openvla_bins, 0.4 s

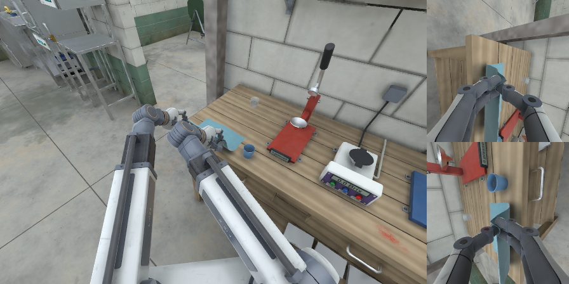R 28 -7 744, 51 6 86, -43 88 19, 0, tips 0 -5 146, 12 3 147, -12 6 147. L -134 -102 836, 41 -5 91, 41 -88 -23, 0, tips 0 5 146, 12 -3 147, -12 -3 147. Camera 654, 0 -69 -72

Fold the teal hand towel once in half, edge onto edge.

137 118 136 112 118 138 0 128 128 128 128 128 128 128 128 128 137 120 136 119 118 133 0 128 128 128 128 128 128 128 128 128
